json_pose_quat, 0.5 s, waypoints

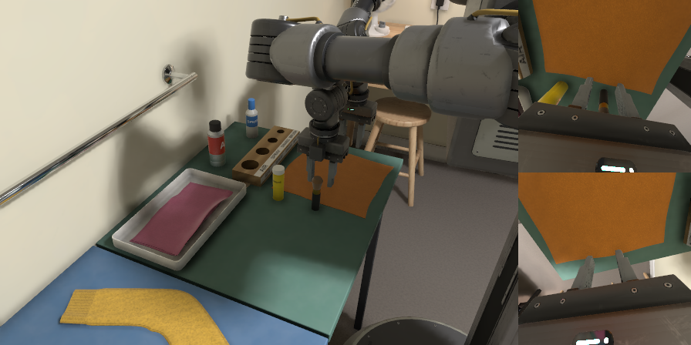R 337 -303 59, 0 0 -100, 99 -16 0, 38. L 371 -97 59, -1 0 -100, -99 16 1, 41. Base. Camera 198 786 685, 29 -77 -56, -94 -34 -1
{"right": {"position": [0.337, -0.303, 0.059], "rotation": [0.000, 0.763, 0.646, -0.003], "gripper": 0.038}, "left": {"position": [0.371, -0.097, 0.059], "rotation": [0.002, 0.650, -0.760, -0.002], "gripper": 0.041}, "base": [0.000, 0.000, 0.000]}

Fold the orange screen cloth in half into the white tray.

{"right": {"position": [0.336, -0.303, 0.013], "rotation": [0.001, 0.763, 0.646, 0.000]}, "left": {"position": [0.370, -0.097, 0.012], "rotation": [0.000, 0.647, -0.763, 0.000]}}
